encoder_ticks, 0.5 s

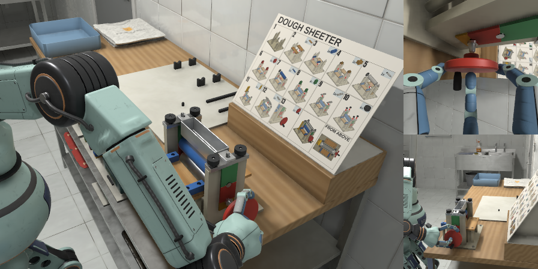R joints 67 60 72 71 82 -95, 408 -456 73, 77 47 -43, 62 -38 68, 71, tips 0 -56 146, 47 30 146, 16 -9 131. Torso joints 280. Base. Camera 16 -847 660, 46 69 -56, 84 -54 2
2806,2735,2864,2860,2981,962,71,0,-56,146,47,30,146,16,-9,131,280,0,0,2048

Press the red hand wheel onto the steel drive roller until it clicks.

2803,2769,2818,2854,3033,1014,56,0,-29,142,26,-1,139,16,-10,131,280,0,0,2048
